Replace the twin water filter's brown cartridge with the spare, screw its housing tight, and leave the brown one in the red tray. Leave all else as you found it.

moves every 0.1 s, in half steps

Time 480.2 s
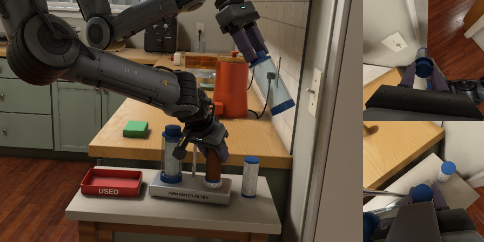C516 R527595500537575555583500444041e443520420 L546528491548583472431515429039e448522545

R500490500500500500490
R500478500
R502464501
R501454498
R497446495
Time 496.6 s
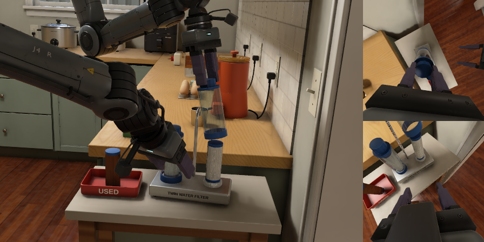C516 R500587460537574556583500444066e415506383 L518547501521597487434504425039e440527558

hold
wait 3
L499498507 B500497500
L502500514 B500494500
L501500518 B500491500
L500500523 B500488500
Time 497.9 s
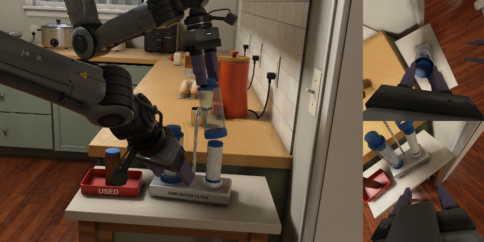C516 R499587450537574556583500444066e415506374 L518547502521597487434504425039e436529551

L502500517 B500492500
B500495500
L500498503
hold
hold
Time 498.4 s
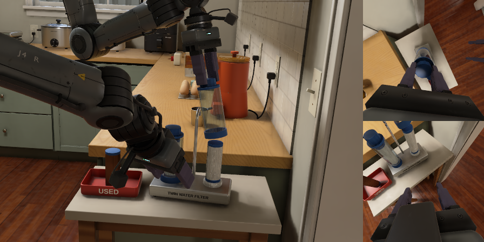C516 R499587448537574556583500444066e415506371 L518546502521597487434504425039e435529550

L500500500
hold
hold
L502508497502498504500
L508518493504494508500
L514532488506488512500
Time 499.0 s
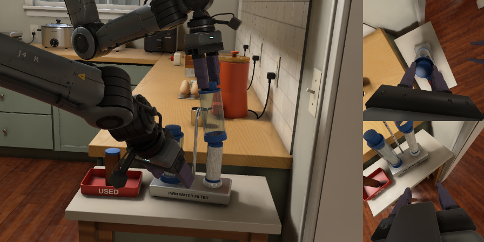C516 R499587448537574555583500444066e415506371 L519549501517598490436503423039e437528549

L518546486508482516500
L522554485509480520500
L522558485509482520500
L517558488507486513500
L511558493505490509500
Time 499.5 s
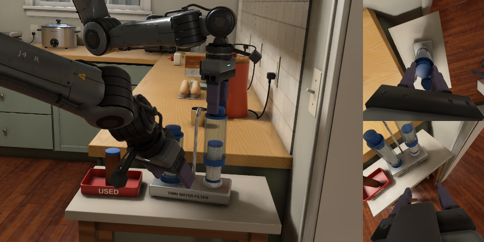C516 R499587448537574555583500444066e415506371 L525565497501600499449500414039e447524542

L504554498e510494485
L503546500
L500534500
L497522500500502500500
L500512500500512500500
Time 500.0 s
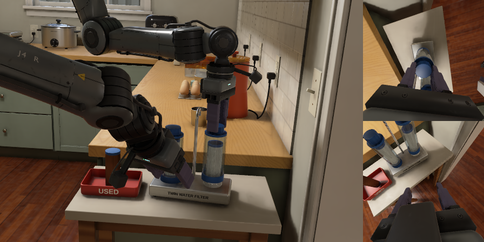C516 R499587448537574556583500444066e415506371 L525575497500600500448500414039e447523538

L500508500500522500500
L501506498500532500500
L500506500500538500500
L500502500500544500500
L502502501500552500500
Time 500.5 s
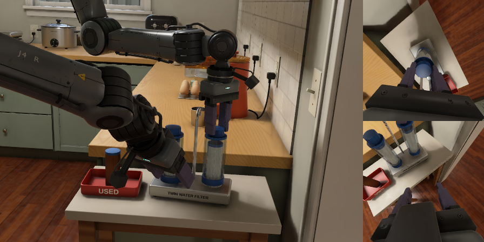C516 R499587448537574556583500444066e415506371 L525577497500600500422500438039e446524538

L500500500500562500500
L500502500500572500500
L500502500500586500500
L500502500500600500500
L502502501500606500500
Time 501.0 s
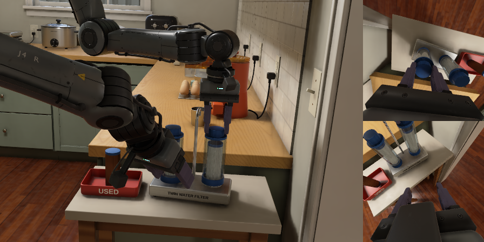C516 R499587448537574556583500444066e415506371 L525577497500600500401500514039e445524538

L502502501500606500500
L502502501500606500500
L503502500500606500500
L503502500500606500500
L503502500500606500500
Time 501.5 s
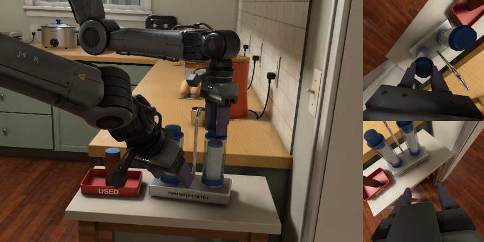C516 R499587448537574556583500444066e415506371 L525577497500600500460500592039e445524538

L503502500500606500500e519490495
L504502498500606500500
L504502498500606500500
L504502498500606500500
L504502498500606500500
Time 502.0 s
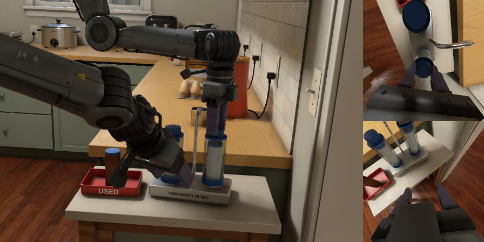C516 R499587448537574556583500444066e415506371 L525577497500600500557500582039e450521536

L502502497500608500500
L502502497500608500500
L502502497498606499500e525488504
L502502497498606499500e512494504
L501502496500606500500e505498504
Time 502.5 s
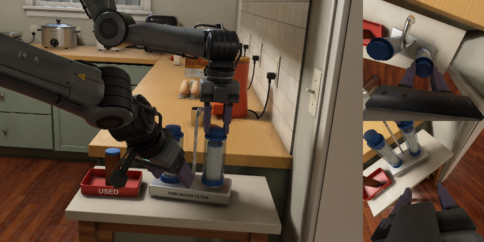C516 R499587448537574556583500444066e415506371 L525577497500600501600500494039e455518536

L501502496500606500500e500500503
L501502496500606500500e498502503
L501502496500608500500e500500503
L500502497500608500500e503498502
L500502497500606500500e502500501
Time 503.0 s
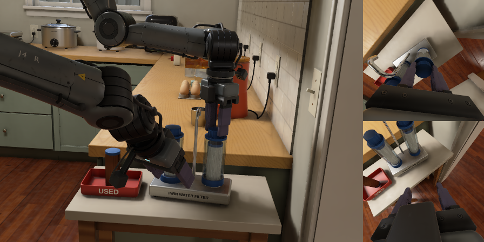C516 R499587448537574556583500444066e415506371 L525577497500600500546500411039e456518537

L500502497500606500500e497502500
L500502497500606500500e502500501
L500502497500600500500e502498501
L498502499500562500500
hold
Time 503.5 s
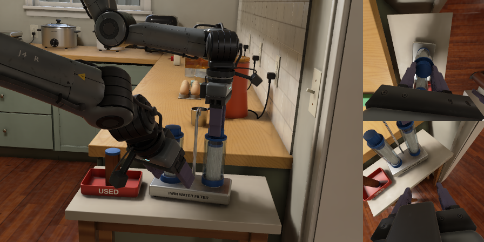C516 R499587448537574556583500444066e415506371 L525578497501600500471500404039e456518537

hold
L498502499500500500500
hold
hold
L500500500
hold
hold
hold
L498500499500500500514
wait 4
